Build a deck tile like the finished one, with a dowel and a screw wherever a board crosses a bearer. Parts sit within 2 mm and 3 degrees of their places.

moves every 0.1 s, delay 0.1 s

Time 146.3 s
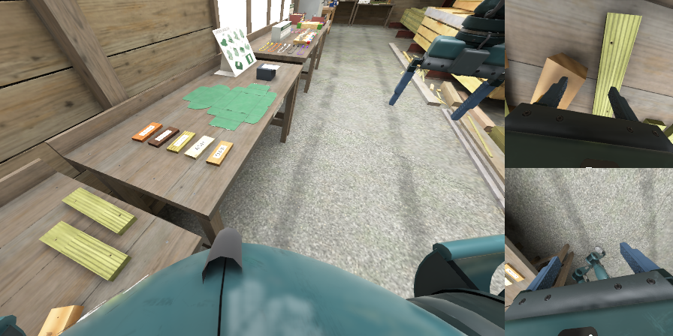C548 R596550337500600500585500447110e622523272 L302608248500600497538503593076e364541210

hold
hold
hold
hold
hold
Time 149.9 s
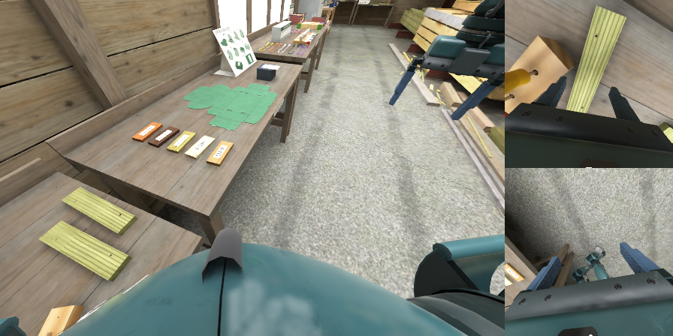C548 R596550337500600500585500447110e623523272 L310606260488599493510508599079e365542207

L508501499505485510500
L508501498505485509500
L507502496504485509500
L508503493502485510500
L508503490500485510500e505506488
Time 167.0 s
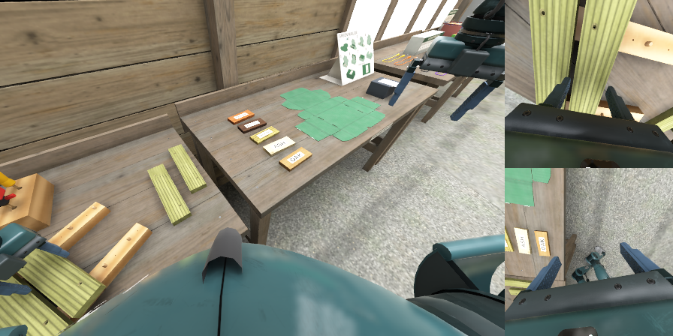C548 R596550337500600500585500447110e623523272 L382610267501600502539498592066e370542193

hold
hold
L500500500500500500464
hold
hold
hold
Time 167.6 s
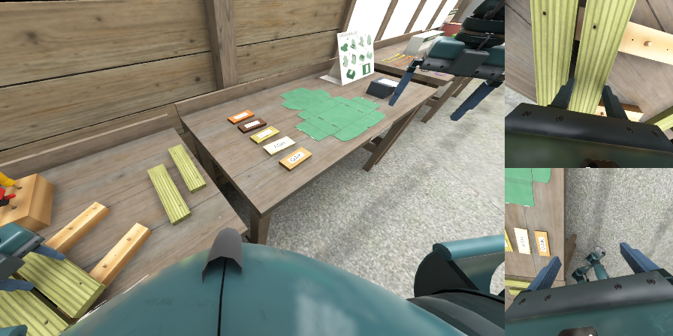C548 R596550337500600500585500447110e623523272 L382610267501600502539498592047e370543193

hold
hold
L500502500
L500504500
L500507500
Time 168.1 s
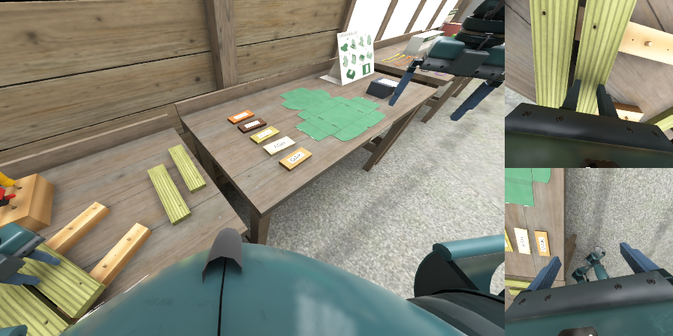C548 R596550337500600500585500447110e623523272 L382610267501600502539498592030e370542193

L500510500
L500514500e499502503
L500519500e499503503
L500519500
L500518499
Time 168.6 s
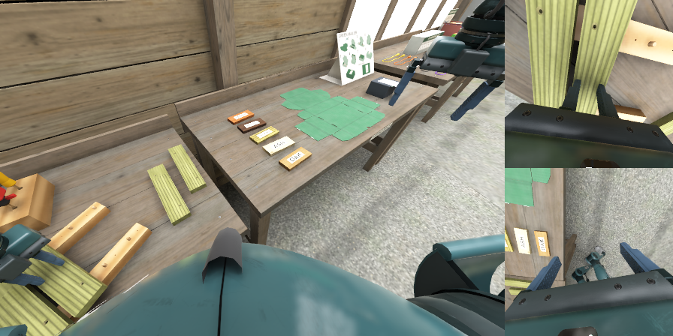C548 R596550337500600500585501447110e622523273 L381613267500600501539499592031e368543195

L500514500
L500506500
L500502500
hold
hold
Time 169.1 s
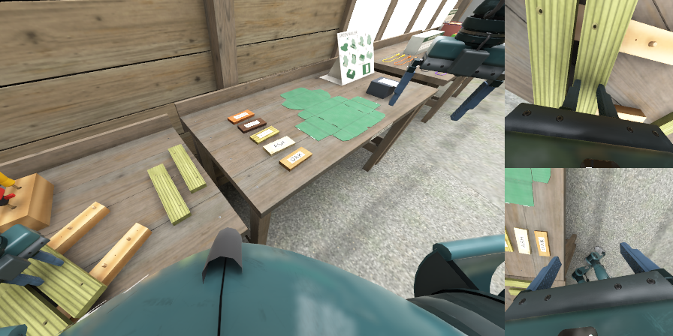C548 R596550337500600500585500447110e623523272 L382612267501600501539499592030e369543194

hold
L500502500
L501497502500500499540
L504487507499501500540
L511484519499503501540
L522490534500507501535
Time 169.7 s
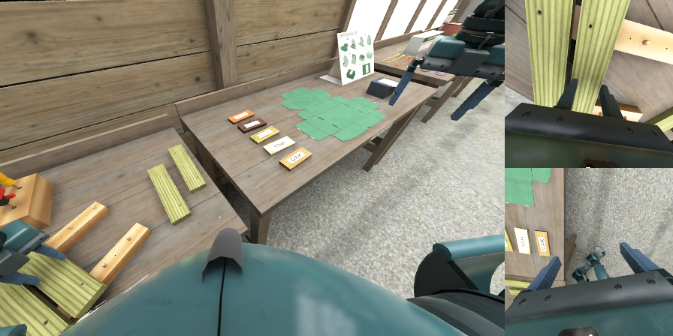C548 R596550337500600500585500447110e623523272 L383609269501600500540500592045e369542195

L528496544500510501500
L530499548500511500500
L530500548500512500500
L530500548500512500500e503488562
L530500547500511500500e508489562
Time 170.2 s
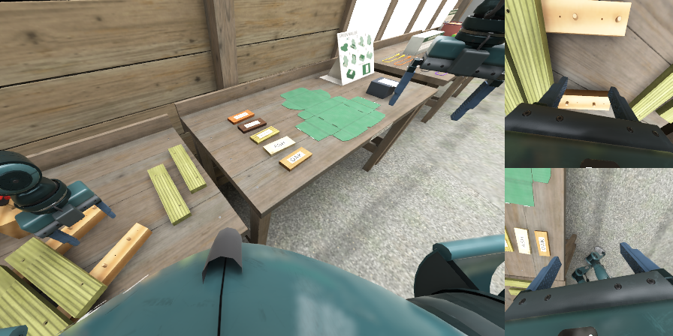C548 R596550337500600500585500447110e623523272 L398608293500600499557501582076e363538225

L530499548501511500500e512491557
L530500548501511499500e518494556
L530500548501511499500e521495552
L528501543500511500500e522497545
L523501535500510500500
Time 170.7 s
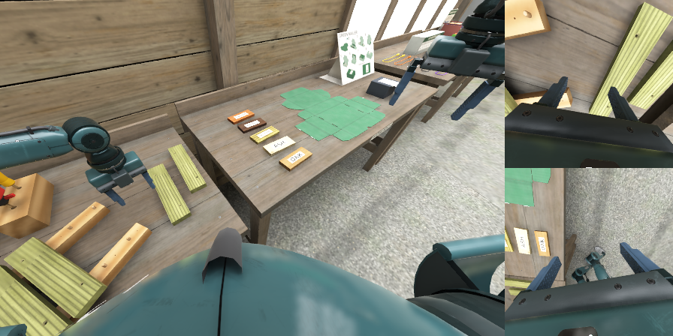C548 R596550337500600500585500447110e623523272 L414607319500600500573500568076e371533257

L517503527501508500500
L513507520
L508507513
hold
L500501501
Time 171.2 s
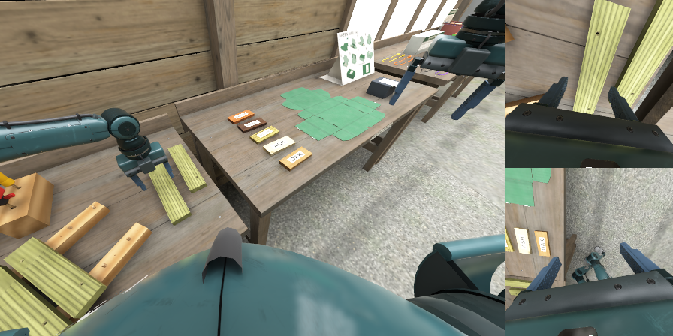C548 R596550337500600500585500447110e622523272 L421610330500600500579500562076e380534271

hold
hold
hold
L502507500
L504516501
L504521501
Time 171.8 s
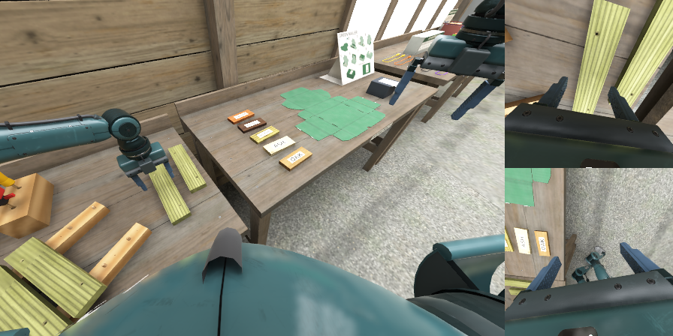C548 R596550337500600500585500447110e623523273 L421611330500600500579500562076e380535272

L504521501
L503517500
L501513500
L500508500
L500503500
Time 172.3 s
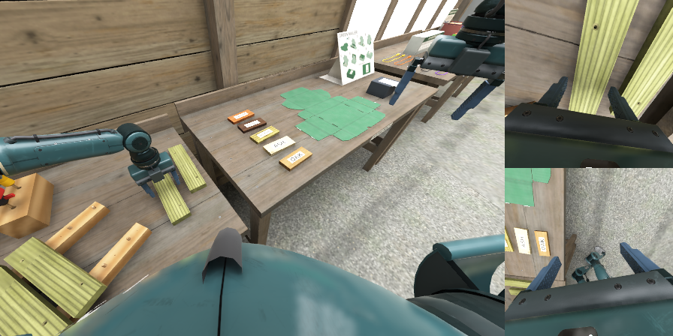C548 R596550337500600500585500447110e623523272 L423620331500600500579500562076e382539274

hold
hold
hold
L500500500500500500467
hold
hold
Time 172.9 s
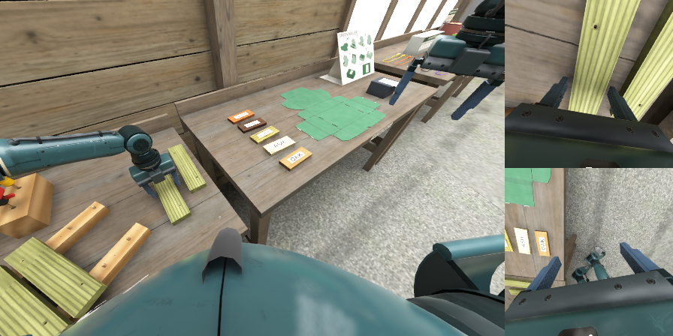C548 R596550337500600500585500447110e623523272 L423621331500600500579500562069e382540274

hold
hold
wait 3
L498491497e497492497
L495482493
L489474485500496500500
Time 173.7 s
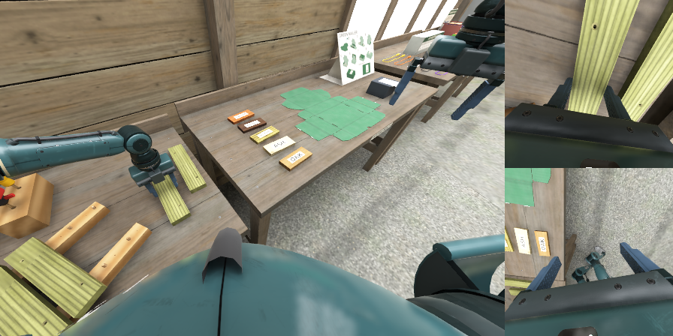C548 R596550337500600500585500447110e623523272 L423620330500600500579500562058e382539273

L483471477500492500500
L478471471500490500500
L476474467499490500500
L474480464499490500500
L472485463500488500500
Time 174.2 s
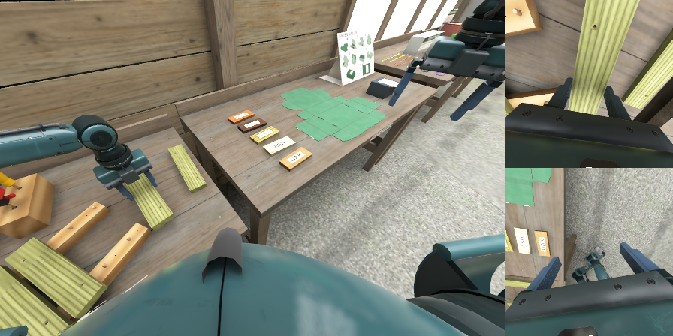C548 R596550337500600500585500447110e623523272 L413606317500600500570500572058e371533258

L471491461500487500500
L471495460499487500500
L471498460499487500500
L472500462500487500500
L476501468500489500500
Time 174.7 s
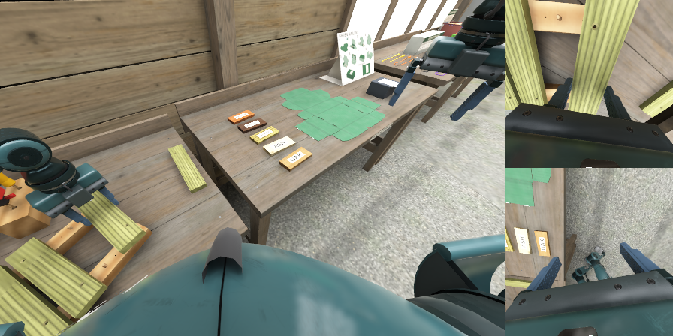C548 R596550337500600500585500447110e623523272 L398602296500600500551500586058e364536230

L482502475499491500500
L487505482499495500500
L491506487
L495504493
hold
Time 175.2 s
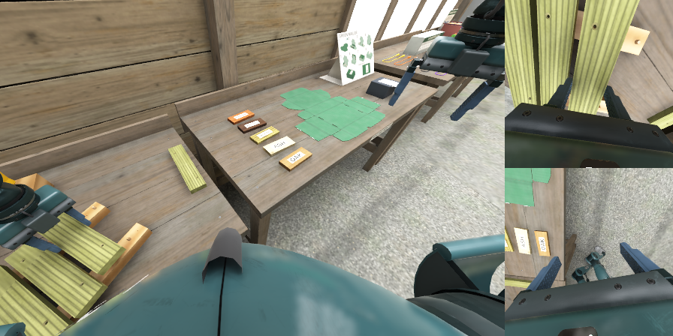C548 R596550337500600500585500447110e623523272 L389604283500600500539500592058e364539214

hold
hold
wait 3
L500508500
L499515499501500501500
L499516499
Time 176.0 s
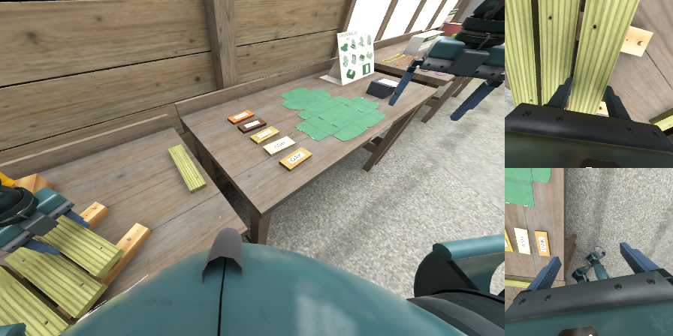C548 R596550337500600500585500447110e623523272 L388607283500600500539500592058e364539213

L500512499
L500508500
L500506500
L500505500
L500504500
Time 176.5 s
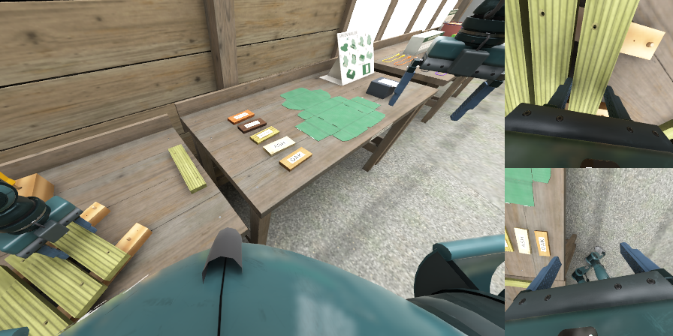C548 R596550337500600500585500447110e623523272 L388612283500600501539500592058e364540214

L500504500
hold
hold
L500502500500500500510
L500501500500500500508
hold
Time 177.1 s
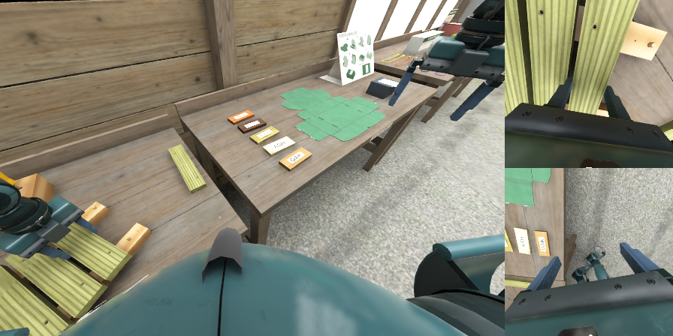C548 R596550337500600500585500447110e623523272 L388612283499600500539500592059e364540214

L499499499
L499495499
L500491500
L500493500
hold
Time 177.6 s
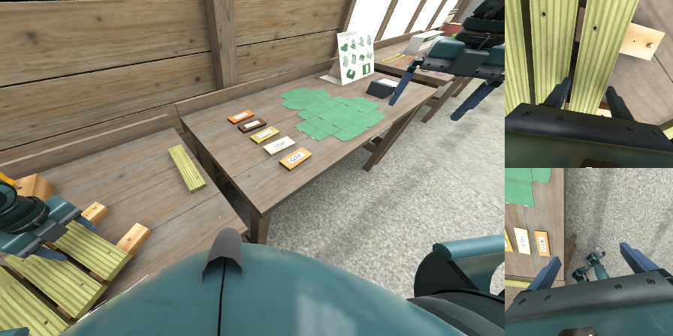C548 R596550337500600500585500447110e623523272 L388611283499600500539500592066e364539214

hold
hold
L501500500500500500464
hold
hold
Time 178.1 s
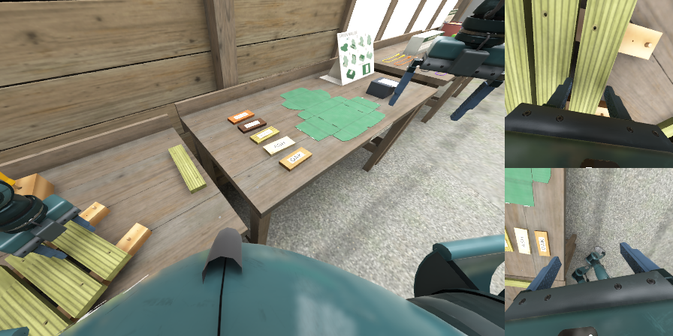C548 R596550337500600500585500447110e623523272 L388610283499600501539500592056e364539213

hold
hold
hold
L500501500
L500504500
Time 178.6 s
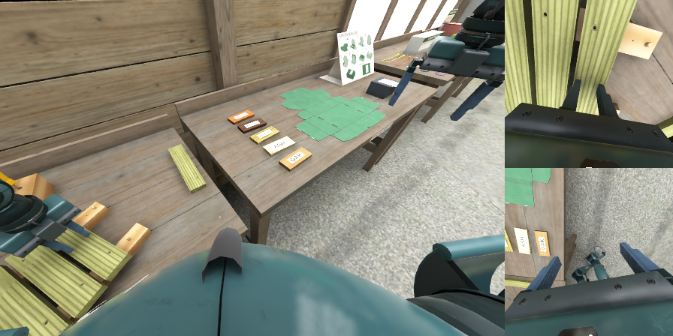C548 R596550337500600500585500447110e623523272 L388610283499600501539500592030e364539213

L499507500
L499510500
L499515500
L499519500
L499520500
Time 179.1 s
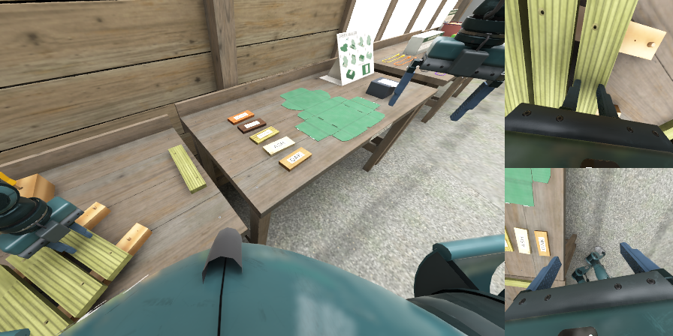C547 R596550337500600500585500447110e622523273 L388613283499600501539499592030e363540215

L499519500
L499514500
L499506500
L499502500
hold
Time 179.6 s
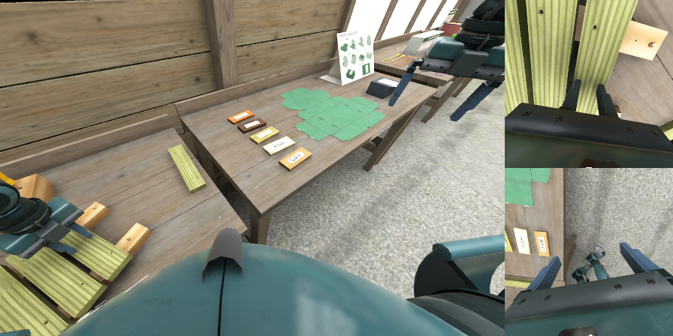C548 R596550337500600500585500447110e623523272 L388612283500600500539500592030e364539214

hold
hold
hold
L501493503500500500540
L504485509500501500540
L512486523500503500540
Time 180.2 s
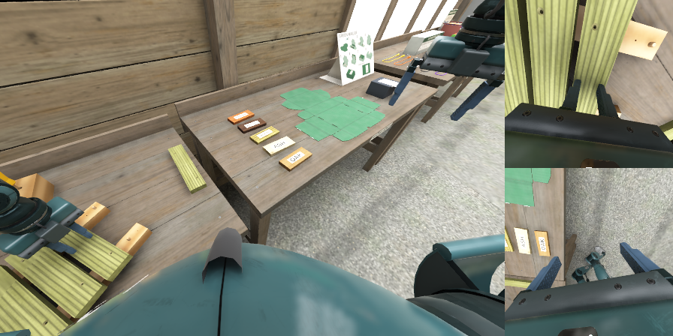C548 R596550337500600500585500447110e623523272 L388612283500600500539500592032e364539214

Re500501500 L519492537499505500535e499491547
L524497544499508500500e502488556
L524498546500511500500e506488554
L524500544500512500500
L524500545501510500500
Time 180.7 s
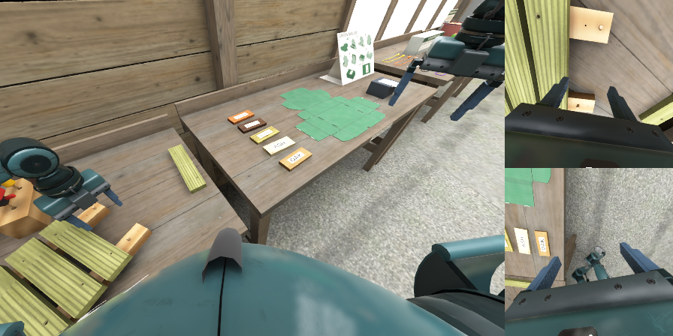C548 R596550337500600500585500447110e623523272 L398607302500600499550501586076e365535238

L524501545501509500500
L524500545501509500500
L524500545500510500500e524496544
L524500545500510500500
L524500545501509500500
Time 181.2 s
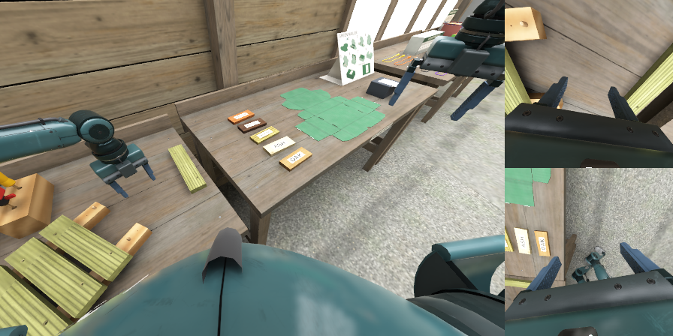C548 R596550337500600500585500447110e623523273 L412607329500600499567501574076e378533269

L524500544501509500500
L523500544501510500500
L522500541500511500500
L518501534500509500500e534504527
L514502527501506500500
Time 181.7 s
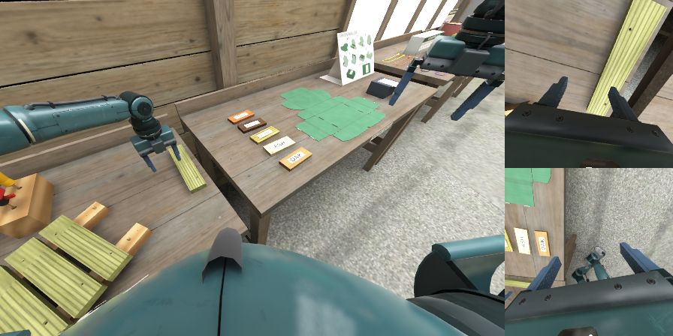C548 R596550337500600500585500447110e623523272 L425608352500600499580501561076e397536287

L510505520
L507507514
L504505508
hold
hold
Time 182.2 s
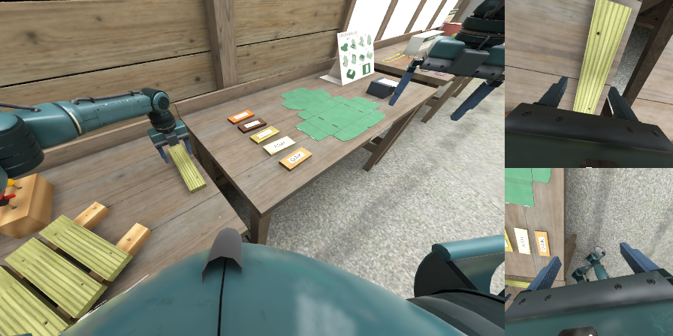C548 R596550337500600500585500447110e623523272 L429610360500600500582500558076e404538292

hold
hold
L502508501
L504516501
L505521501500501499500
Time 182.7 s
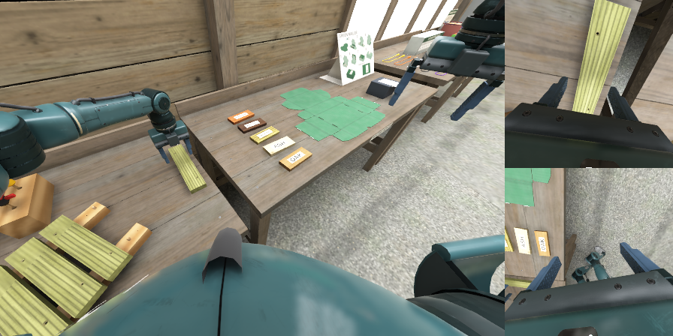C548 R596550337500600500585500447110e623523273 L430612361500600500582500558076e405540292

L504520502
L503518501
L501514500
L500508500
hold
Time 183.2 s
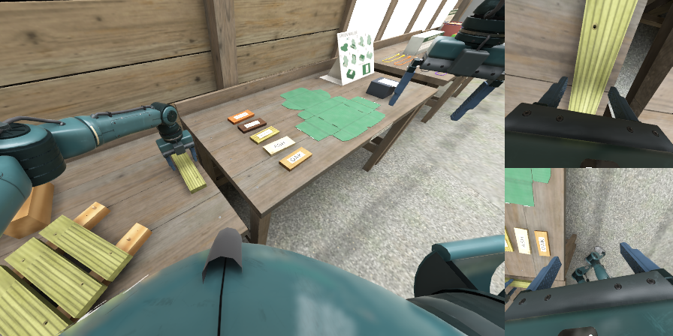C548 R596550337500600500585500447110e623523272 L431621361501600500582499557076e407545293

hold
hold
L500500500500500500467
hold
hold
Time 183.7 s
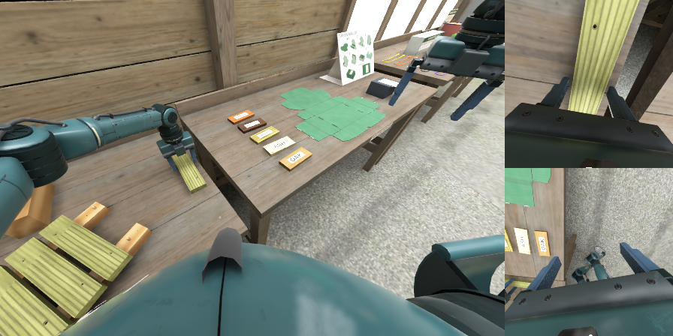C548 R596550337500600500585500447110e623523272 L431622361501600500582499557062e407545293

hold
hold
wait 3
L496493493
L491485486500499500500
L485483477500494500500e470482484
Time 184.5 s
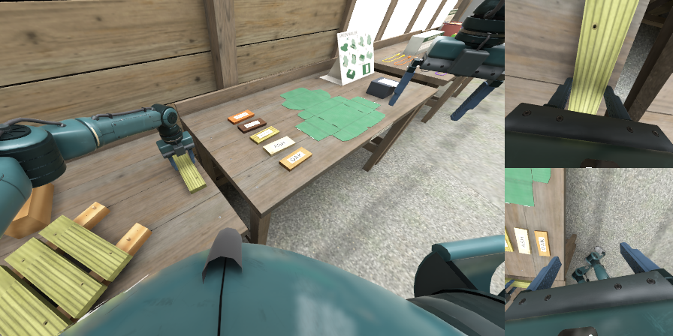C548 R596550337500600500585500447110e623523272 L430620359500600500582499557058e403543291

L481485468499490500500e465481478
L477487460499488500500
L473487455500487500500
L472487453500487500500
L472487452499488500500
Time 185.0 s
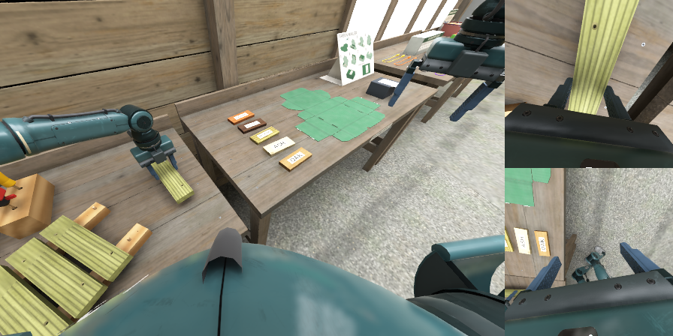C548 R596551337500600500585500447110e623523272 L418613339500600501569499572058e382535273

L472487452499488500500e468491454
L471487453500488500500e472492452
L472486453499487500500
L473487454499487500500
L476490460500488500500
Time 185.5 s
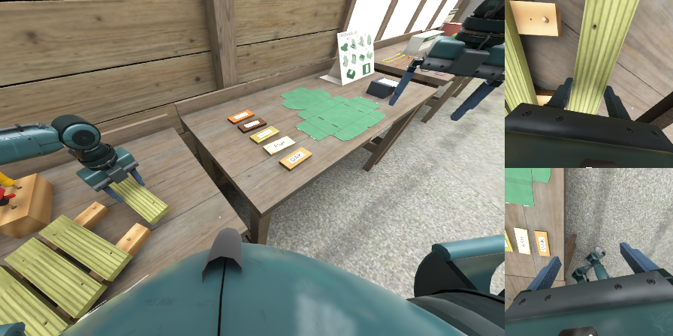C548 R596550337500600500585500447110e623523273 L405606316500600500553500585058e369532252

L481493468500489500500
L485498477
L489503483499498500500
L494503490
hold
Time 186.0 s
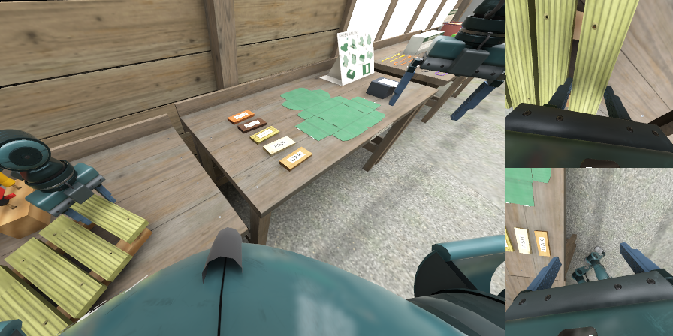C548 R596550337500600500585500447110e623523273 L395604299500600500539500592058e364535232

hold
hold
hold
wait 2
L500507500
L500515500501500500500
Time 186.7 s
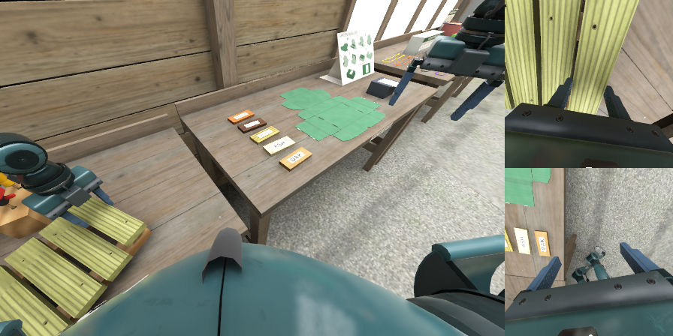C548 R596550337500600500585500447110e623523272 L395604299500600500539500592058e364536232

L500516500
L500511500
L500508500
L500506500
L500505500
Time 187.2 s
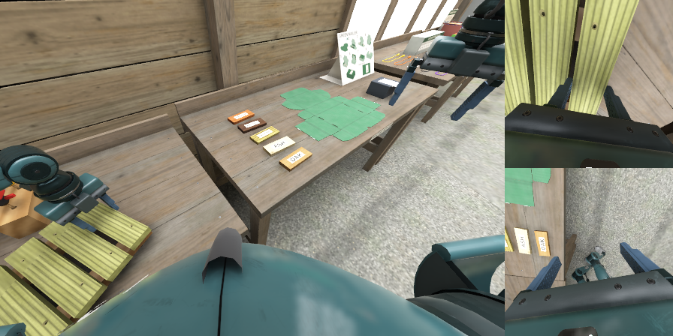C548 R596550337500600500585500447110e623523272 L395612299500600501539499592058e364537233

L500505500
hold
hold
L500502500500500500510
L500501500500500500508
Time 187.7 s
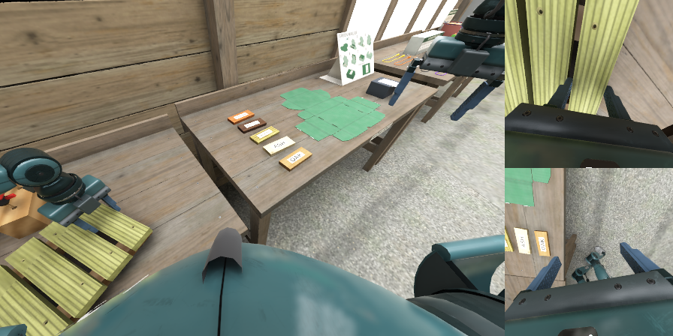C548 R596550337500600500585500447110e622523273 L395612299500600501539499592058e364537234

L500500500
hold
L500495500
L500492500
L500493500
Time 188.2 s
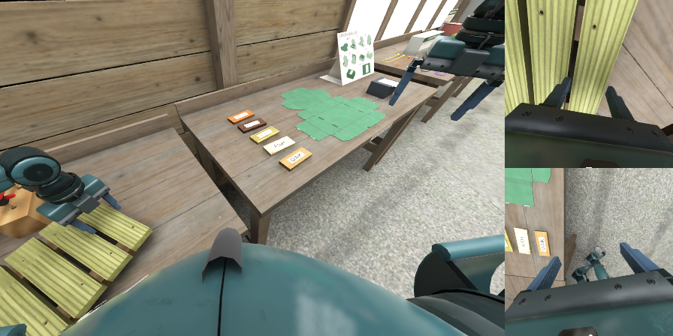C548 R596550337500600500585500447110e623523272 L395611299500600501539499592066e364537233

hold
hold
hold
L500500500500500500464
hold
hold
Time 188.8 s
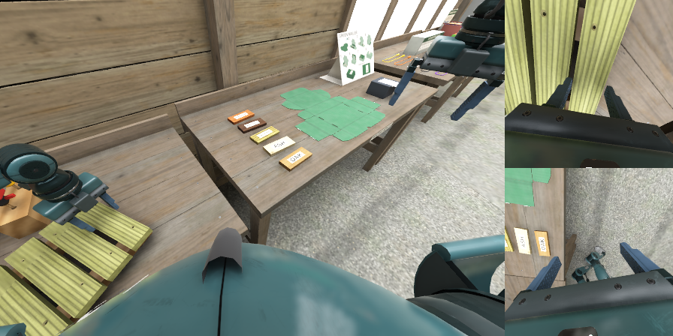C548 R596550337500600500585500447110e623523273 L395610299500600501539499592056e364537233

hold
hold
hold
L500502500
L500504500
